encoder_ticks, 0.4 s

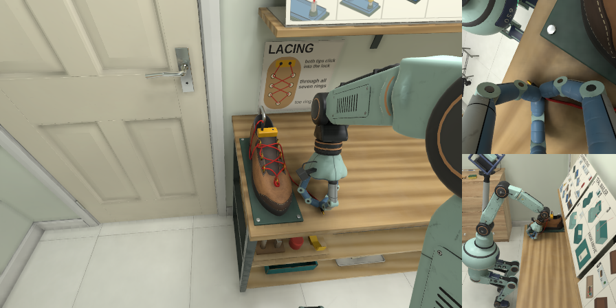R joints 7 12 102 -1 81 -6, 346 -54 825, -48 1 -88, 88 -1 -48, 1, tips 0 -5 130, 10 4 133, -10 4 133. Torso joints 60. Base. Head -5 46. Camera 91 203 1305, 70 -6 -72, -8 -100 0
2131,2181,3207,2034,2975,1977,1,0,-5,130,10,4,133,-10,4,133,60,0,0,2048,1994,2569

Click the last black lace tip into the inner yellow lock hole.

2132,2160,3208,2034,2978,1976,0,0,0,126,-3,-2,123,3,-3,123,60,0,0,2048,1993,2569
